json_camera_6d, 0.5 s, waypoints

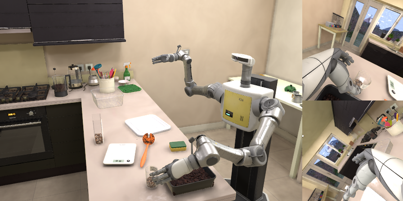R 71 -322 1941, -47 37 -80, -87 -5 49, 104, tips 9 -10 133, 25 112 135, 7 113 135, -11 113 131. L 41 318 1112, -63 35 69, 64 -27 72, 81, tips 11 -2 133, 25 -100 136, 6 -99 135, -11 -100 131. Base. Camera 791, -2 -94 -34
{"right": {"position": [0.071, -0.322, 1.941], "rotation": [-0.140, -0.927, -0.348, -0.872, -0.051, 0.487], "gripper": 0.104, "thumb": [0.009, -0.010, 0.133], "index": [0.025, 0.112, 0.135], "middle": [0.007, 0.113, 0.135], "ring": [-0.011, 0.113, 0.131]}, "left": {"position": [0.041, 0.318, 1.112], "rotation": [-0.438, -0.897, 0.057, 0.641, -0.267, 0.719], "gripper": 0.081, "thumb": [0.011, -0.002, 0.133], "index": [0.025, -0.100, 0.136], "middle": [0.006, -0.099, 0.135], "ring": [-0.011, -0.100, 0.131]}, "base": [0.000, 0.000, 0.000]}

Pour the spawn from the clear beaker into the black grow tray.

{"right": {"position": [0.071, -0.322, 1.941], "rotation": [-0.139, -0.927, -0.347, -0.872, -0.051, 0.487], "gripper": 0.104, "thumb": [0.009, -0.010, 0.133], "index": [0.025, 0.112, 0.135], "middle": [0.007, 0.113, 0.135], "ring": [-0.011, 0.113, 0.131]}, "left": {"position": [0.003, 0.352, 1.168], "rotation": [-0.426, -0.902, 0.071, 0.666, -0.260, 0.699], "gripper": 0.081, "thumb": [0.011, -0.002, 0.133], "index": [0.025, -0.099, 0.135], "middle": [0.006, -0.099, 0.135], "ring": [-0.011, -0.100, 0.131]}, "base": [0.000, 0.000, 0.000]}
